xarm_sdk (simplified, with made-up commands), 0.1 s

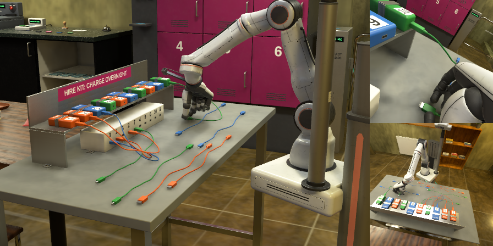R 638 42 827, 17 7 -98, 41 -91 1, 9, tips 25 44 154, 25 89 157, 9 61 99, -14 58 86, -31 57 77. Base. Camera -864 1466 1401, 70 -66 -28, -68 -73 0
arm.set_servo_cartesian([638.1, 42.0, 826.9, 179.7, -10.4, 24.0])
arm.set_gripper_position(57)
arm.move_thumb(24.7, 44.2, 154.4)
arm.move_index(25.0, 88.6, 156.7)
arm.move_middle(9.0, 60.9, 98.9)
arm.move_ring(-14.2, 58.5, 86.4)
arm.move_little(-31.2, 56.9, 77.2)
base.move(0.0, 0.0, 0.0)

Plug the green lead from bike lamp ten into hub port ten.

arm.set_servo_cartesian([637.3, 41.3, 833.9, 179.7, -10.4, 24.0])
arm.set_gripper_position(61)
arm.move_thumb(24.6, 44.2, 154.5)
arm.move_index(25.0, 88.6, 156.6)
arm.move_middle(9.0, 62.9, 103.9)
arm.move_ring(-14.2, 55.5, 91.4)
arm.move_little(-30.2, 56.9, 81.2)
base.move(0.0, 0.1, 0.0)
